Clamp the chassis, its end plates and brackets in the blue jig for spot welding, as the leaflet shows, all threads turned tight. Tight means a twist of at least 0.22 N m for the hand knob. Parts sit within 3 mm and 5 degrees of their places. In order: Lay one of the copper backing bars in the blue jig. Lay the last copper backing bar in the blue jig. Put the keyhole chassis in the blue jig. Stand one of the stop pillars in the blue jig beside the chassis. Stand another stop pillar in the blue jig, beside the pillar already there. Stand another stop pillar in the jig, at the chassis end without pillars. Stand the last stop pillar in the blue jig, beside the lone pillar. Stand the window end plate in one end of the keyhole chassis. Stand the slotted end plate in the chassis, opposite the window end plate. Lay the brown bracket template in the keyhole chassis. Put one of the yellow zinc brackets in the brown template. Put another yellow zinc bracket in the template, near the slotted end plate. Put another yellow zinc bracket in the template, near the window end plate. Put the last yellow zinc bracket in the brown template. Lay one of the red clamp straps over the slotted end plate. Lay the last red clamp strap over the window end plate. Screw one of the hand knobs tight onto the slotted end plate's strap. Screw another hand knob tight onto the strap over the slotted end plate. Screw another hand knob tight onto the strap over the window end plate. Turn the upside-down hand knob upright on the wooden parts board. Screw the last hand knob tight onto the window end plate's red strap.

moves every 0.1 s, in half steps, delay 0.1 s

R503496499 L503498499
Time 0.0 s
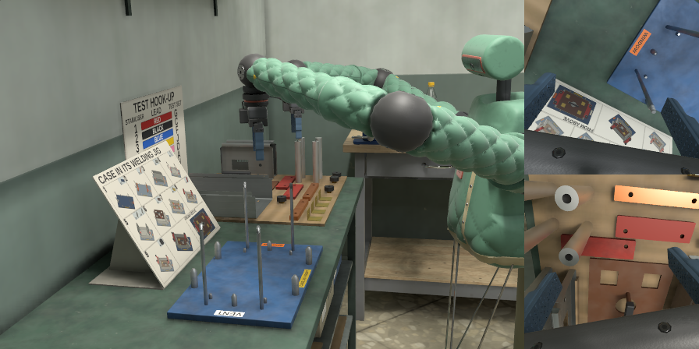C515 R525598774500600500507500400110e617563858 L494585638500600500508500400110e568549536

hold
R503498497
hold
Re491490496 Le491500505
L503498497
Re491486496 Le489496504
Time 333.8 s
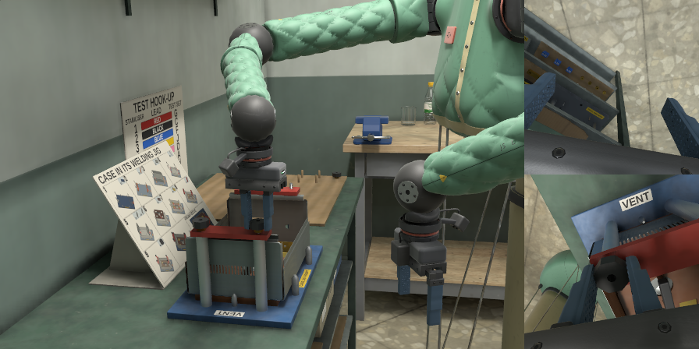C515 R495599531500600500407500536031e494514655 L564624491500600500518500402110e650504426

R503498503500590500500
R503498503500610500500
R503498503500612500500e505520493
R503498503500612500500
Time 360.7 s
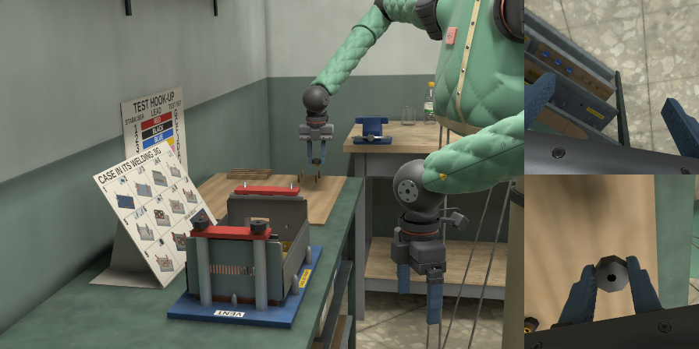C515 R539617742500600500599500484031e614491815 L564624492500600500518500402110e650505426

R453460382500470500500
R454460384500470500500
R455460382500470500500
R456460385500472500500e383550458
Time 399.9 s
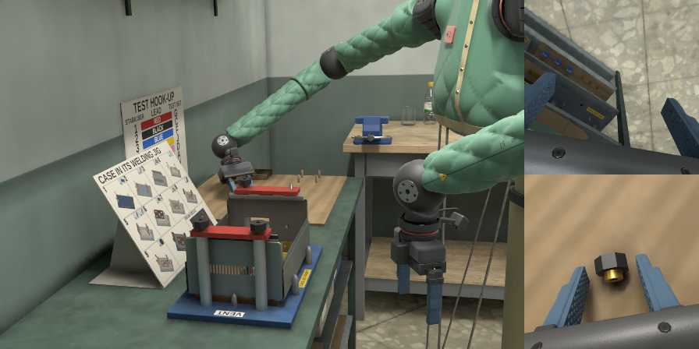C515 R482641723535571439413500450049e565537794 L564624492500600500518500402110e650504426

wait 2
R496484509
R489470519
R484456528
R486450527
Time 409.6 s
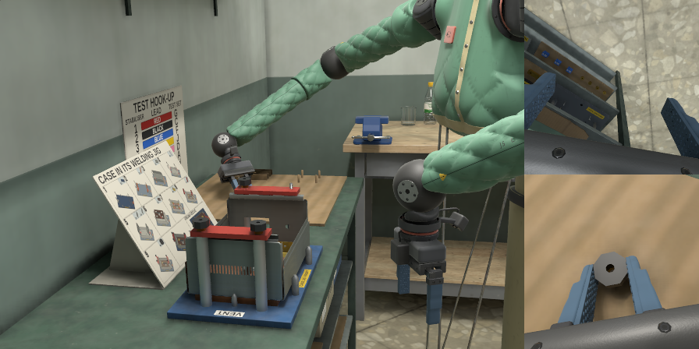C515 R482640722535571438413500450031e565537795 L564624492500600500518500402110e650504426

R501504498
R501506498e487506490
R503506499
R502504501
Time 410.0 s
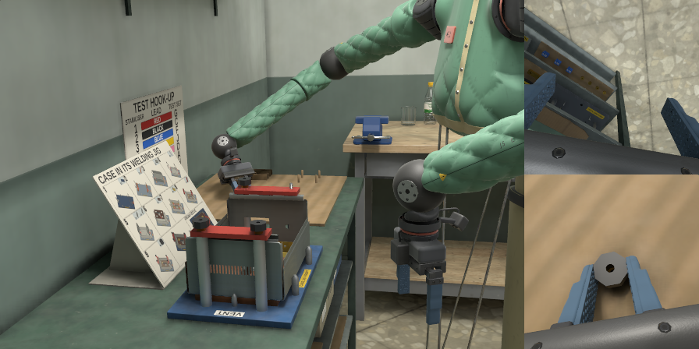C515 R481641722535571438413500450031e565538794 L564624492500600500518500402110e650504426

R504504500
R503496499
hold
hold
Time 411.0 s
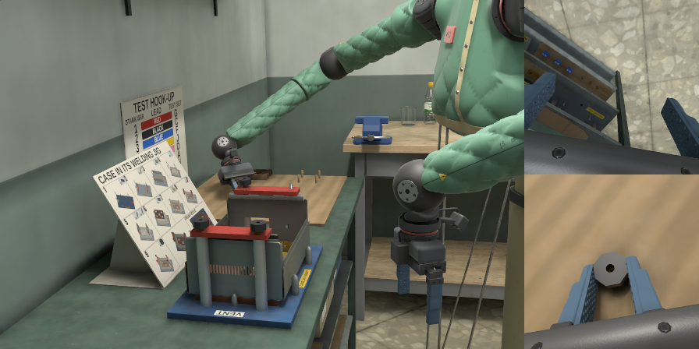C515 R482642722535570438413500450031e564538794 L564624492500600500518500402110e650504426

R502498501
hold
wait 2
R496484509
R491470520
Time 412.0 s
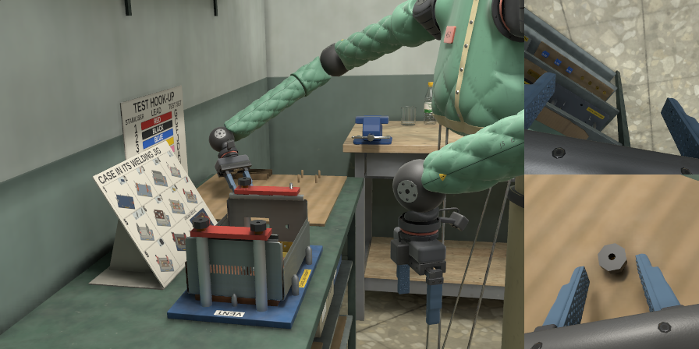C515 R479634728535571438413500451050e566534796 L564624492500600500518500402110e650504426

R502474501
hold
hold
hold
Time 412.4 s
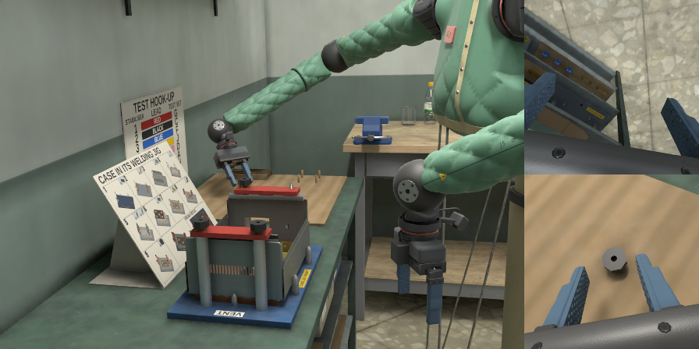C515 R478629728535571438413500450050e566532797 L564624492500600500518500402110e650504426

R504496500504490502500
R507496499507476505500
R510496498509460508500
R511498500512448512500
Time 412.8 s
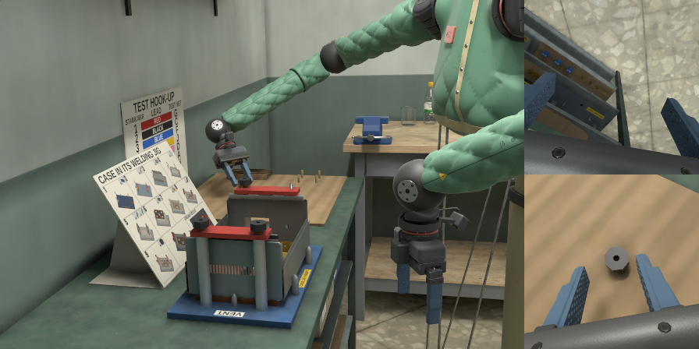C515 R479629728540573445419500441050e565532796 L564624492500600500518500402110e650504426

R511498500515438515500e461504474
R509496500515432520500
R509496500512428523500
R509498500510428522500
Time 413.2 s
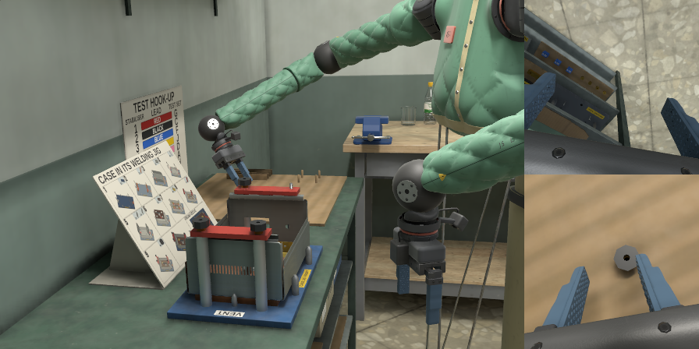C515 R481629729549583474454499411050e559532793 L564624492500600500518500402110e650504426

R506496501506428522500
R503496499503428523500
R503496499500428524500
R502496494496428524497e496490500
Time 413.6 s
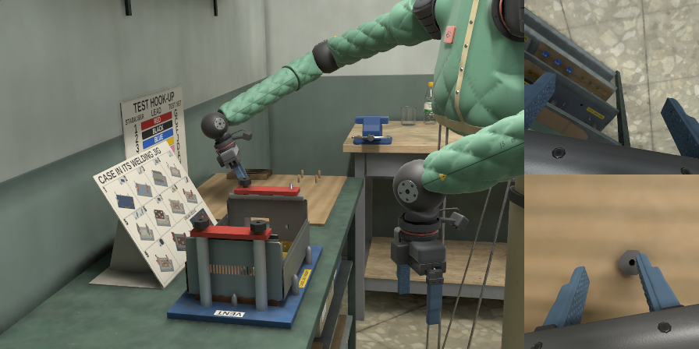C515 R481629728541591501505500400050e557531792 L564624492500600500518500402110e650504426

R501496494492430523500
R501496492489428521500
R502498490485430520500
R501500487483430519500
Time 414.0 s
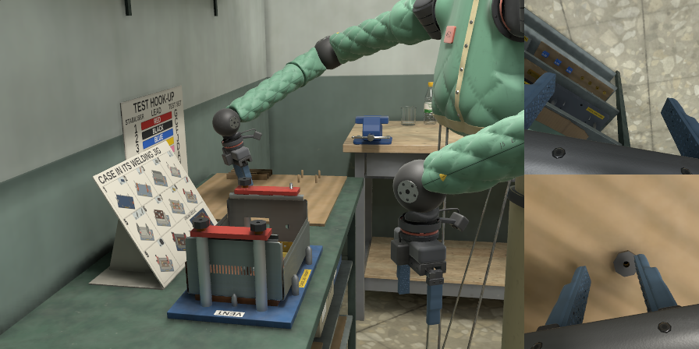C515 R481629727522597512554499416047e560528794 L564624492500600500518500402110e650504426

R502502490482430516500
R503504488480430515500
R504508486481436514500
R503514488483444510500e507494505
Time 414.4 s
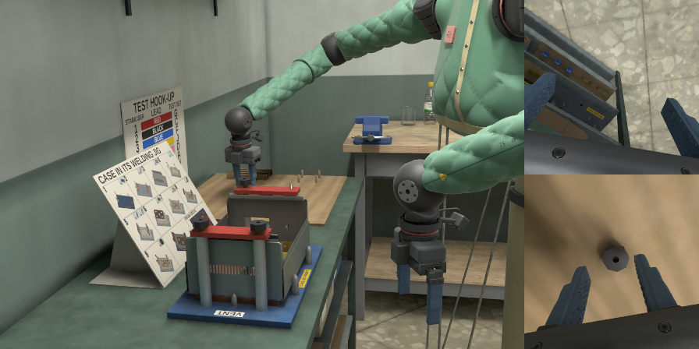C515 R481630724507600507585498447047e565525798 L564624492500600500518500402110e650504426

R503524493489466506500
R502528496495484502500
R503520499
R503506499500498500500
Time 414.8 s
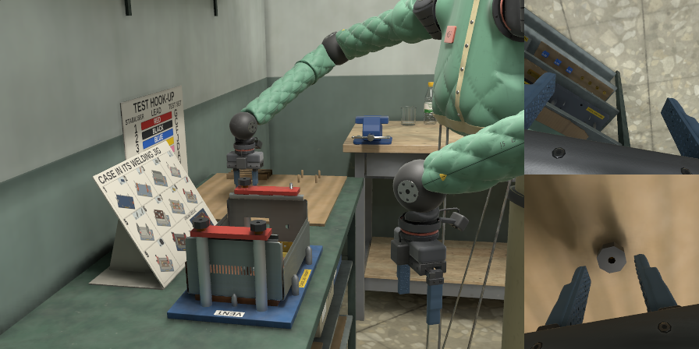C515 R481635723501600500596500473047e566525799 L564624492500600500518500402110e650504426

hold
hold
hold
hold
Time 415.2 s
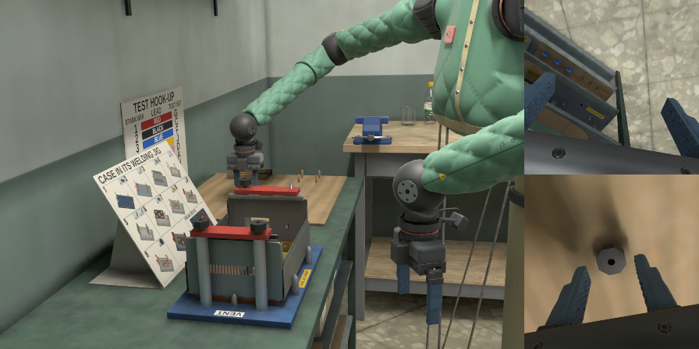C515 R481636723500600500597500474047e566525799 L564624492500600500518500402110e650504426

R502510501
R502522501
R502526501
R501522503
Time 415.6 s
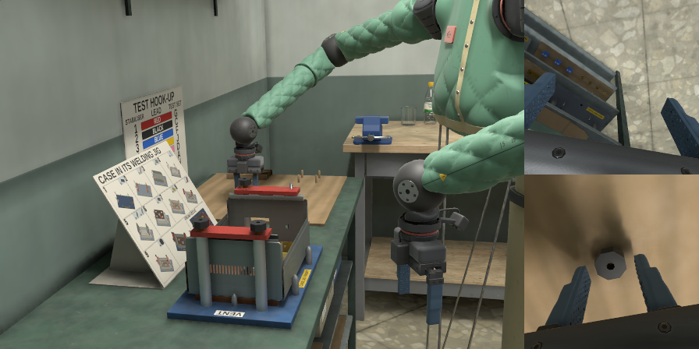C515 R481639723501600500597499474047e566527798 L564624492500600500518500402110e650504426

R502518501
R502516501
R502510501
hold
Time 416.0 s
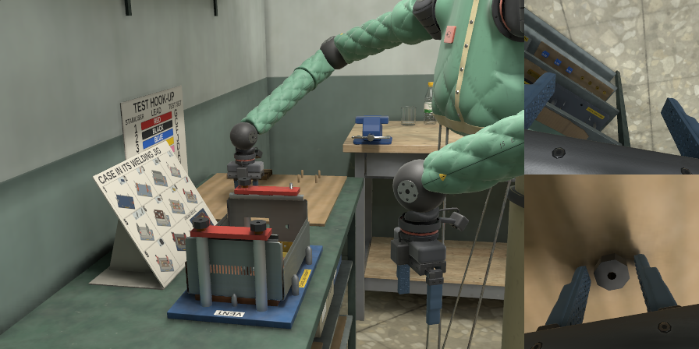C515 R481643723501600500597500474047e565529797 L564624492500600500518500402110e650504426

hold
R503496499499500502460
R503496499499500502460
R502498501500500500460
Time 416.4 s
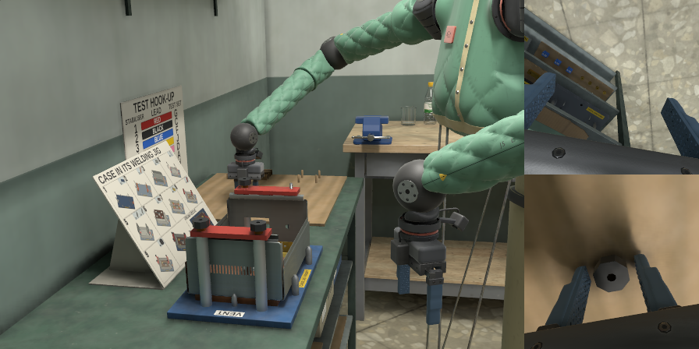C515 R481643723500600500597500474036e565529797 L564624492500600500518500402110e650504426

R502498501500500500470
hold
hold
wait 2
R503478499
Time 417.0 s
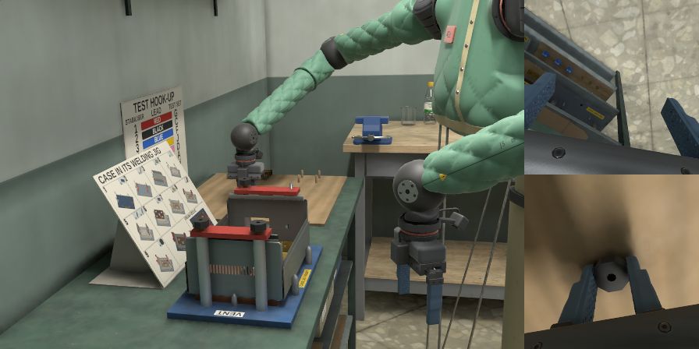C515 R481643723500600500597500474031e565529797 L564624492500600500518500402110e650504426

R505456493500498500500
R512438468500488500500
R521432442500476500500
R529432414500464500500
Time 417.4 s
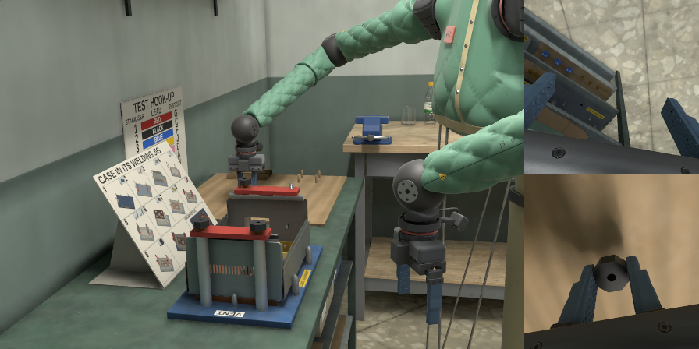C515 R483634718500600500598500480031e566526798 L564624492500600500518500402110e650504426

R533436399501458498500e462506477
R537440390501456498500e451510468
R536440391500456500500
R539442390498454499500
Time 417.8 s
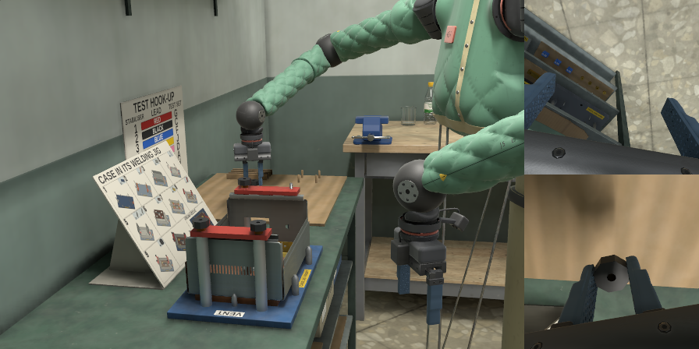C515 R489621697500600500600500510031e560526795 L564624492500600500518500402110e650504426

R536440391498454499500
R536440391500454500500
R537440390500454500500
R537440390500454500500e428514436
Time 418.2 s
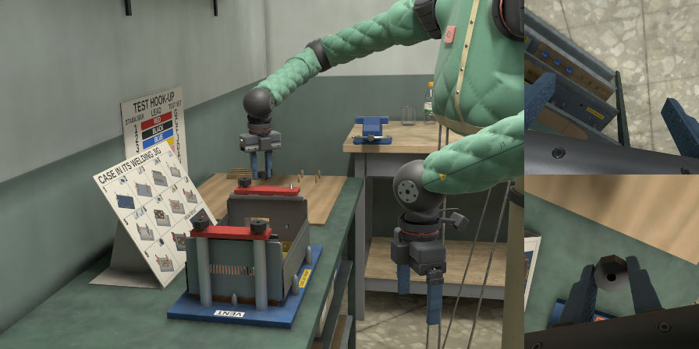C515 R496609674500600500591500542031e550530788 L564624492500600500518500402110e650504426

R538440392500456500500e425510431
R537440394500456500500e426512424
R538442392499454497500e425512417
R536440391498454499500e422506407
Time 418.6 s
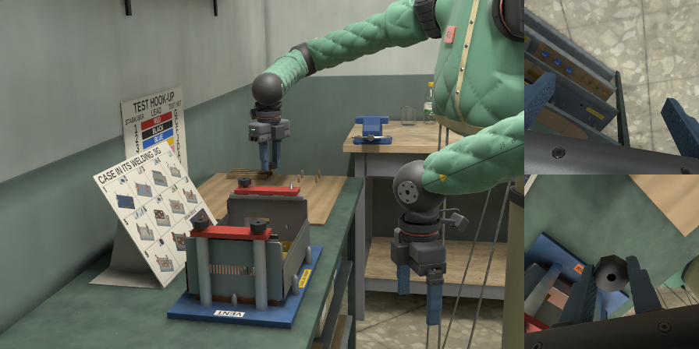C515 R502597650500600500572500569031e535532775 L564624491500600500518500402110e650504426

R537440394500456500500
R538438392500456500500
R537438394498454499500
R534448408498460499500
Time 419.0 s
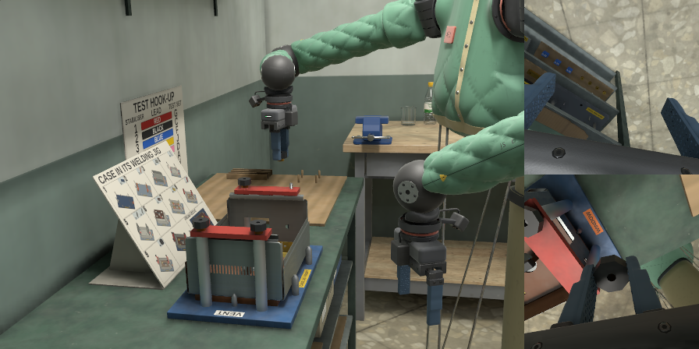C515 R508586630500600501549500587031e519533755 L564624491500600500518500402110e650504426

R530460421500466500500
R520490448500478500500
R514518469498486499500
R507536488
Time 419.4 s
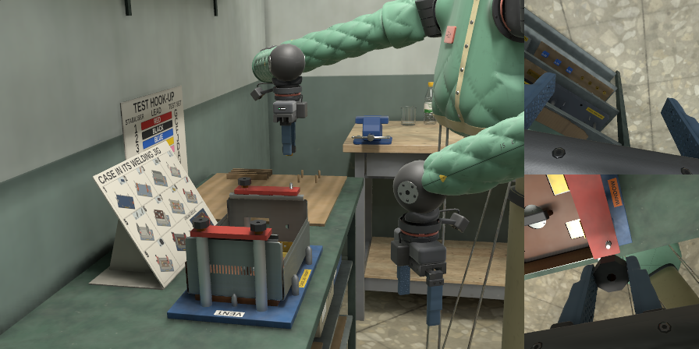C515 R514579613500600501527499596031e509532738 L564624491500600500518500402110e650504426

R502536501
R500524504
hold
hold
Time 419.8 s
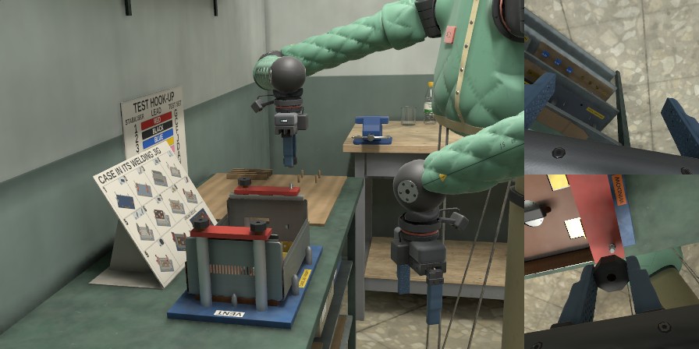C515 R514586611500600500524500597031e509536737 L564624492500600500518500402110e650504426

hold
hold
hold
R504496506
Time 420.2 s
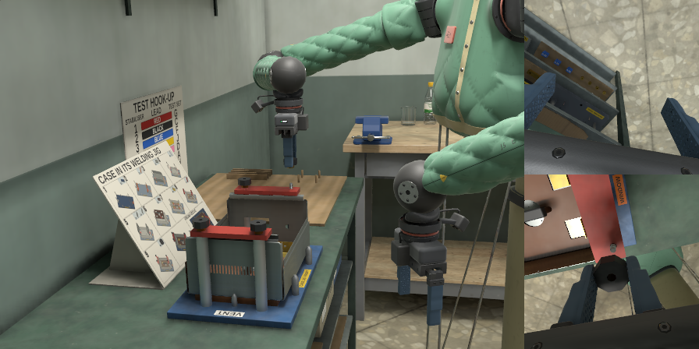C515 R514586611500600500524500597031e509536737 L564624491500600500518500402110e650504426

R503498508
R502498505
hold
hold
R501512503
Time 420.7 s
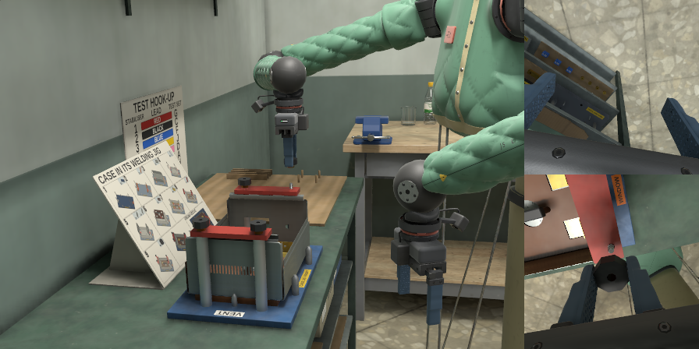C515 R514586611500600500524500597031e510536737 L564624491500600500518500402110e650504426

R501526503
R503538503
R501538503
R501530503
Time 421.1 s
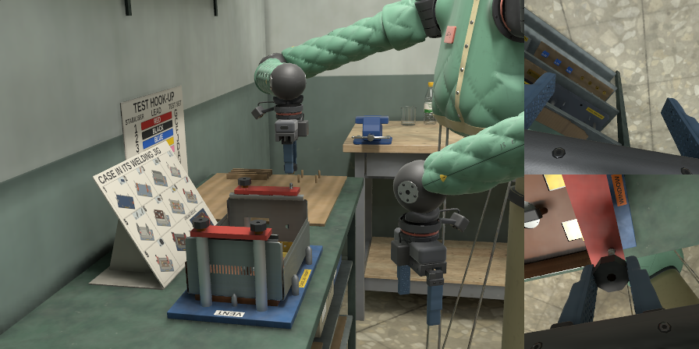C515 R514590611501600500524500597031e511539737 L564624491500600500518500402110e650504426

R501520503e499504493
R502514501
R502510501
R503510503500498500500
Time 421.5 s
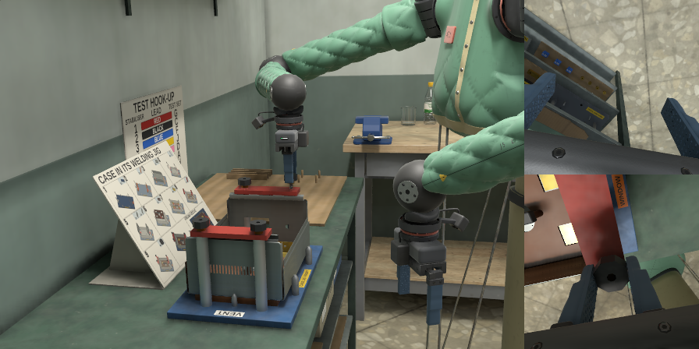C515 R514597611500600500524500597031e511540737 L564624491500600500518500402110e650504426

R503508503
R503504503
hold
hold
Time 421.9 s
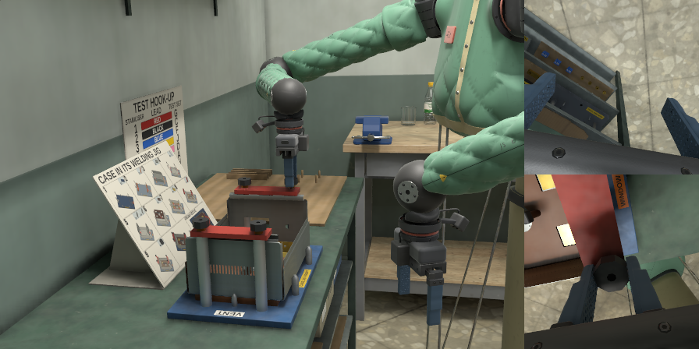C515 R514599611500600500523500597031e512541737 L564624491500600500518500402110e650504426

R501498503500542500500
R501498503500586500500
R501498503500606500500
R501498503500606500500
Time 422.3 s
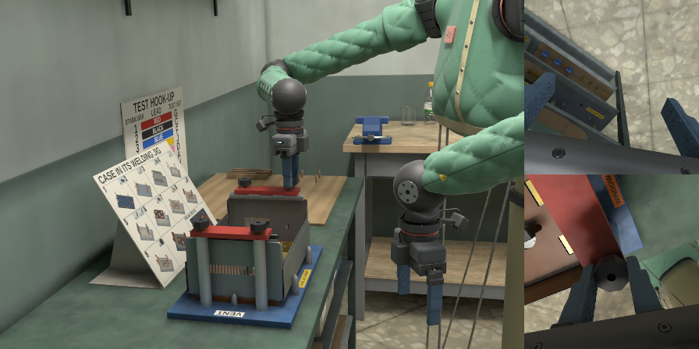C515 R514599611500600500550500586031e513544738 L564624491500600500518500402110e650504426

R501498503500602500500
R503498503500606500500
R503498503500604500500
R503498503500606500500e516538489
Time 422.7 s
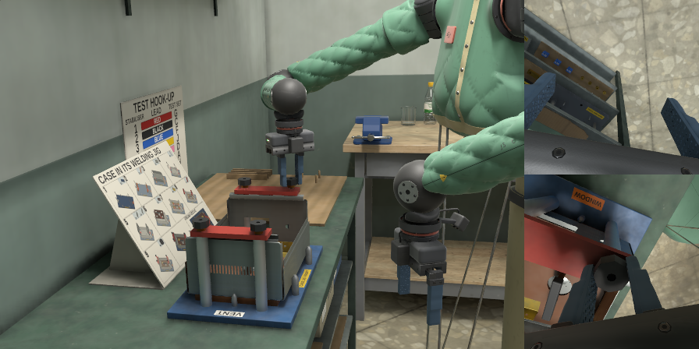C515 R514599611500600500596500528031e517553737 L564624491500600500518500402110e650504426

R503498503500606500500
R503498503500606500500
R503498503500604500500
R503498503500606500500
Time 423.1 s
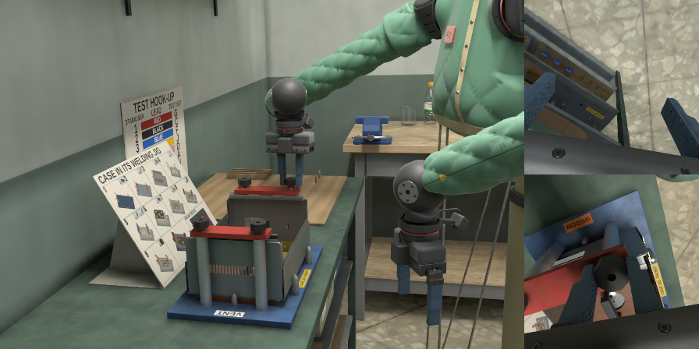C515 R514599611500600500589500454031e521561736 L564624491500600500518500402110e650504426

R503498503500604500500e521542483
R503498503500604500500
R504498502500604500500
R504498502500606500500
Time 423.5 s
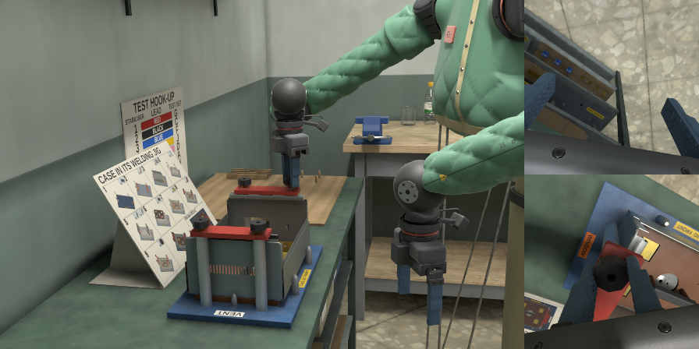C515 R514599611500600500533500406031e526570734 L564624491500600500518500402110e650504426

R504498502500604500500e526548476
R504498502500606500500
R504498502498604499500
R504498502498602499500e532550472
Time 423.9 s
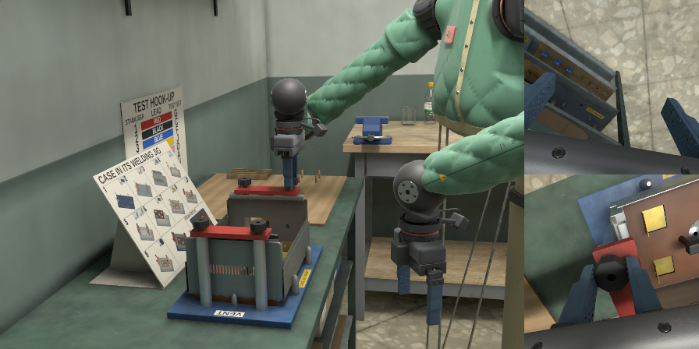C515 R514599611500600500459500409031e532580731 L564624491500600500518500402110e650504426

R504498502500584500500e508516486
R504498502500564500500e485484500
R504498502500538500500e478474506
R504498502500522500510e481480503
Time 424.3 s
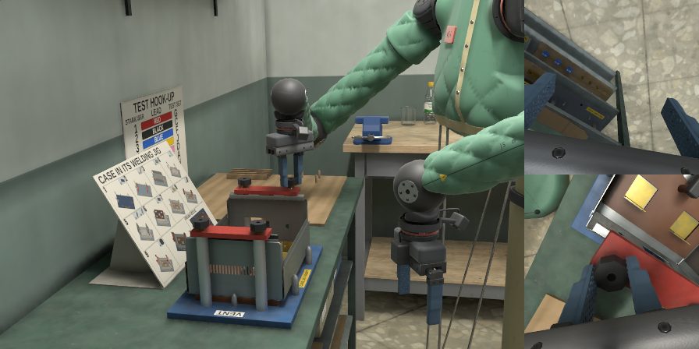C515 R514599611500600500413500450031e535584729 L564624491500600500518500402110e650504426

hold
hold
R501498503
R501498503500492500500
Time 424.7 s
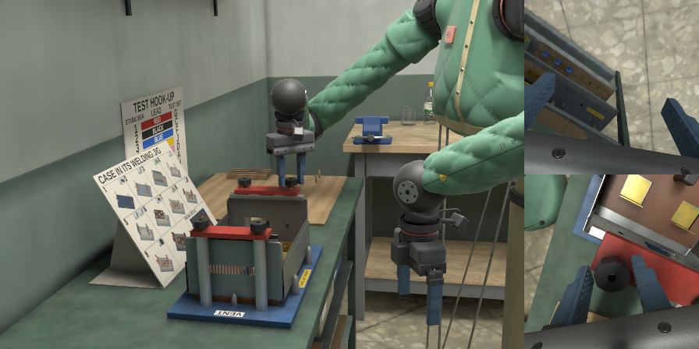C515 R514599611500600500409500459041e533582730 L564624491500600500518500402110e650504426

R501498503500456500500
R501498503500414500500
R499496502498392499500e461444514
R501496503498386499500
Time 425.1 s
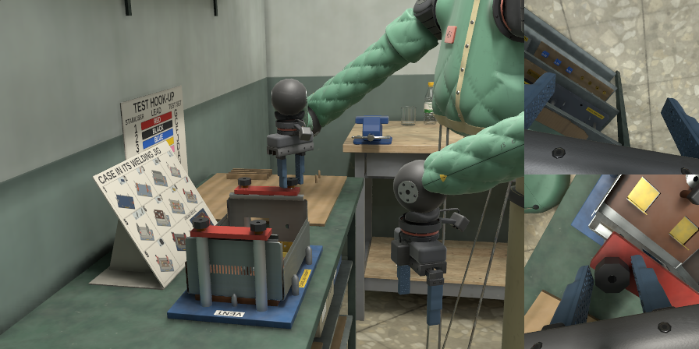C515 R514600611500600501425500433041e530578731 L564624491500600500518500402110e650504426

R503496503500388500500
R503498503500386500500
R501496503500386500500
R501496503498388499500e470450504
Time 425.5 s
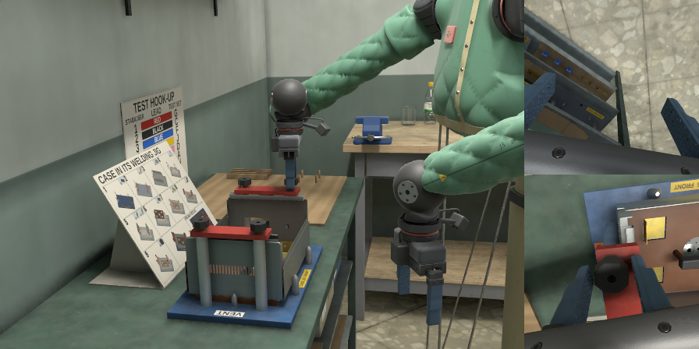C515 R514600611500600500498500400041e524567735 L564624491500600500518500402110e650504426

R501496503500390500500
R501496503500390500500
R502496501501388498500
R503498503501388498500
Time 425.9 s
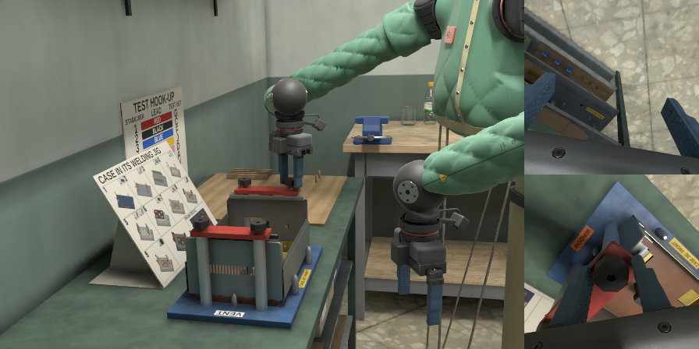C515 R514599611499600500571500430041e518557737 L564624491500600500518500402110e650504426

R503498503500386500500e477456497
R503496503498386499500
R501496503498390499500
R501498503500390500500
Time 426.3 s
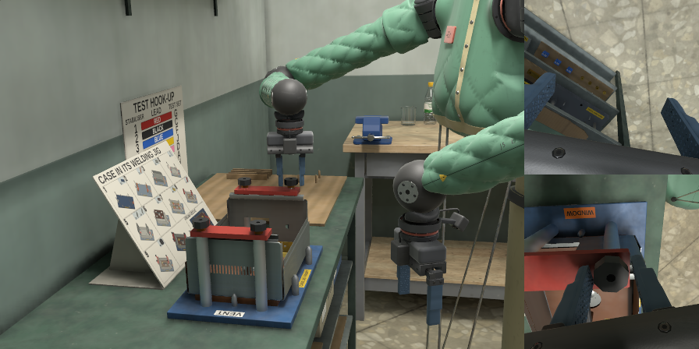C515 R514599611500600500600500505041e514548737 L564624491500600500518500402110e650504426

R501498503500388500500
R502498501500388500500e480460491
R501496503500386500500
R501496503500388500500
